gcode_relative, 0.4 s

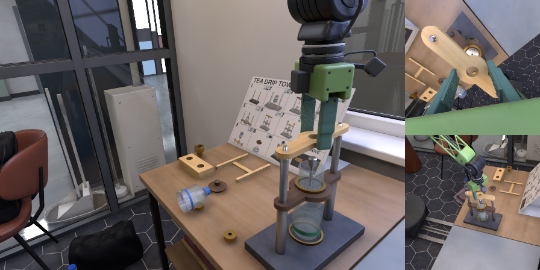R 1023 -202 248, 0 -1 -100, -51 -86 0, 57. Base. Camera 625 -455 445, 49 79 -37, 83 -55 -8

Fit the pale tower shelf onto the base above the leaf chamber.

G91 G1 X-0.4 Y0.2 Z-7.5 A0.0 B0.0 C0.0 S47.0
